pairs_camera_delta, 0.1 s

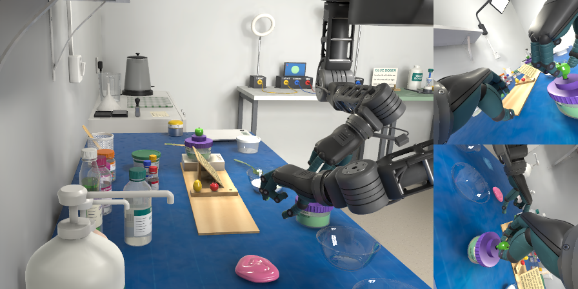R 234 85 1019, -32 76 56, -76 14 -63, 19, tips 15 29 124, 23 62 125, 6 64 125, -10 42 56. L 129 123 933, -33 66 67, 61 69 -38, 38, tips 15 -20 124, 24 -73 125, 6 -73 125, -10 -40 66. Base. Camera 433, 3 -97 -25

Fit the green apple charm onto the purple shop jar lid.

R: position x=+0 y=+3 z=+1 grip=-15 thumb thumb_x=+1 thumb_y=+12 thumb_z=-3 index index_x=-1 index_y=-6 index_z=-1 middle middle_x=+0 middle_y=-6 middle_z=-2 ring ring_x=+0 ring_y=+0 ring_z=+1 | L: grip=+1 thumb thumb_x=+0 thumb_y=+0 thumb_z=+0 ring ring_x=+0 ring_y=+0 ring_z=-1 | base forward=+0 left=+0 turn_left=+0.0
